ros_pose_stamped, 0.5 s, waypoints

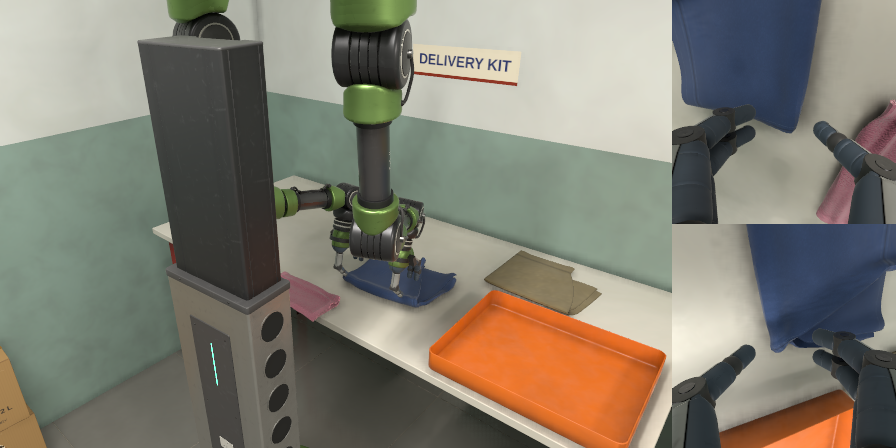R 450 -100 887, 34 0 -94, 94 -1 34, 56, tips 0 -37 146, 12 36 146, -12 36 146. L 451 101 887, 34 0 -94, -94 1 -34, 57, tips 0 38 145, 12 -36 146, -12 -36 146. Base. Camera -691 -742 1704, 71 56 -43, 61 -79 -2
right_pose: {position: {x: 0.4498, y: -0.0999, z: 0.8870}, orientation: {x: 0.698, y: 0.694, z: 0.123, w: 0.122}}
right_gripper: {position: 0.0561}
right_thumb: {thumb_x: 0.0000, thumb_y: -0.0374, thumb_z: 0.1457}
right_index: {index_x: 0.0115, index_y: 0.0356, index_z: 0.1461}
right_middle: {middle_x: -0.0115, middle_y: 0.0360, middle_z: 0.1462}
left_pose: {position: {x: 0.4510, y: 0.1011, z: 0.8868}, orientation: {x: -0.694, y: 0.698, z: -0.124, w: 0.123}}
left_gripper: {position: 0.0567}
left_thumb: {thumb_x: 0.0000, thumb_y: 0.0381, thumb_z: 0.1449}
left_index: {index_x: 0.0115, index_y: -0.0356, index_z: 0.1464}
left_middle: {middle_x: -0.0115, middle_y: -0.0358, middle_z: 0.1463}
base: {forward: 0.0000, left: 0.0000, turn_left: 0.000}

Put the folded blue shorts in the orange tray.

right_pose: {position: {x: 0.4597, y: -0.0832, z: 0.8417}, orientation: {x: 0.701, y: 0.691, z: 0.122, w: 0.123}}
right_gripper: {position: 0.0564}
right_thumb: {thumb_x: 0.0000, thumb_y: -0.0373, thumb_z: 0.1457}
right_index: {index_x: 0.0115, index_y: 0.0360, index_z: 0.1462}
right_middle: {middle_x: -0.0115, middle_y: 0.0363, middle_z: 0.1463}
left_pose: {position: {x: 0.4628, y: 0.1161, z: 0.8423}, orientation: {x: -0.694, y: 0.698, z: -0.124, w: 0.123}}
left_gripper: {position: 0.0568}
left_thumb: {thumb_x: 0.0000, thumb_y: 0.0378, thumb_z: 0.1449}
left_index: {index_x: 0.0115, index_y: -0.0360, index_z: 0.1465}
left_middle: {middle_x: -0.0115, middle_y: -0.0361, middle_z: 0.1464}
base: {forward: 0.0000, left: 0.0001, turn_left: 0.000}
